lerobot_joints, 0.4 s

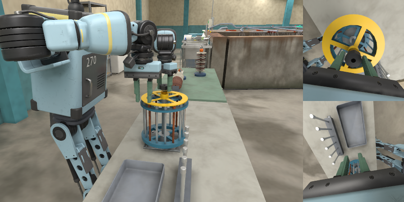R joints 111 62 -99 115 97 -90 -39, 396 -307 341, 0 0 -100, -100 -1 0, 28. L joints 94 14 -88 93 87 -91 -45, 420 2 290, 0 -1 -100, 82 -57 0, 53. Torso joints 516. Base. Camera 560 -950 571, -20 92 -34, 98 20 -1
{"right_j1.pos": 111.0, "right_j2.pos": 62.0, "right_j3.pos": -98.8, "right_j4.pos": 114.7, "right_j5.pos": 96.8, "right_j6.pos": -90.1, "right_j7.pos": -38.6, "right_grip.pos": 26, "left_j1.pos": 94.4, "left_j2.pos": 13.6, "left_j3.pos": -87.7, "left_j4.pos": 93.3, "left_j5.pos": 87.1, "left_j6.pos": -91.2, "left_j7.pos": -45.1, "left_grip.pos": 48, "t1.pos": 516.1, "forward.pos": 0.0, "left.pos": 0.0, "turn_left.pos": 0.0}

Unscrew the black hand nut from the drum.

{"right_j1.pos": 110.9, "right_j2.pos": 61.9, "right_j3.pos": -98.9, "right_j4.pos": 114.6, "right_j5.pos": 96.8, "right_j6.pos": -90.0, "right_j7.pos": -38.6, "right_grip.pos": 26, "left_j1.pos": 95.5, "left_j2.pos": 13.4, "left_j3.pos": -89.1, "left_j4.pos": 93.0, "left_j5.pos": 88.1, "left_j6.pos": -90.3, "left_j7.pos": -99.5, "left_grip.pos": 48, "t1.pos": 516.4, "forward.pos": 0.0, "left.pos": -0.1, "turn_left.pos": 0.0}
